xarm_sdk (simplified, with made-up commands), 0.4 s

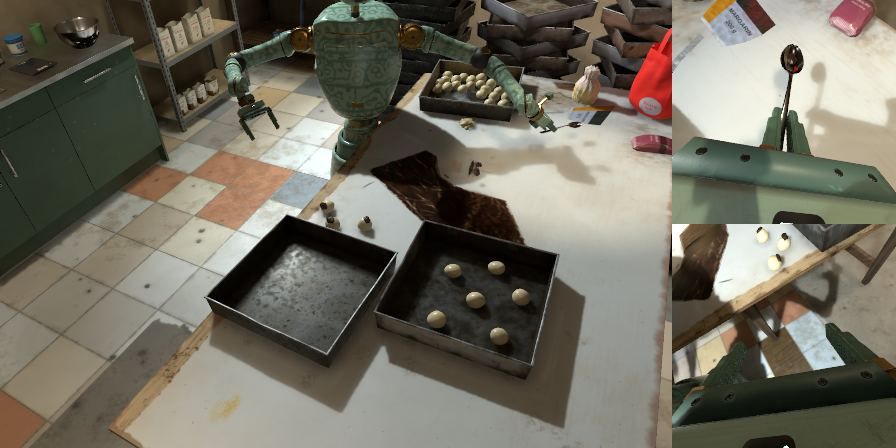R 529 -354 192, 51 51 -69, 71 -71 0, 110. L 312 841 63, -23 71 -67, 97 26 -5, 9. Base. Camera 2256 149 1211, -75 -11 -66, -8 99 -6
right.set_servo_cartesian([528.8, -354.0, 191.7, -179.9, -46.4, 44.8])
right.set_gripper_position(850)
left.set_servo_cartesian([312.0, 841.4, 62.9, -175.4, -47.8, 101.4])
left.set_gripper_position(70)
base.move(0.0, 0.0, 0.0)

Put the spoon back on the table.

right.set_servo_cartesian([528.8, -354.1, 191.5, -179.9, -46.4, 44.8])
left.set_servo_cartesian([227.0, 895.8, 48.3, -178.6, -51.4, 112.0])
left.set_gripper_position(2)
